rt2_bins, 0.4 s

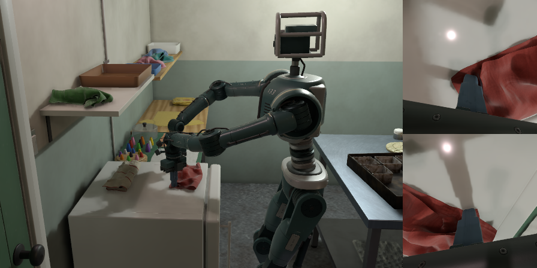R 529 -162 14, 0 0 -100, 61 -80 0, 0. L 519 19 14, 0 0 -100, -69 -72 0, 0. Base. Camera 291 1581 773, 6 -95 -32, -100 -7 0

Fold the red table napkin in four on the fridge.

0 129 123 128 129 128 120 255 128 128 127 128 128 128 254 128 128 128
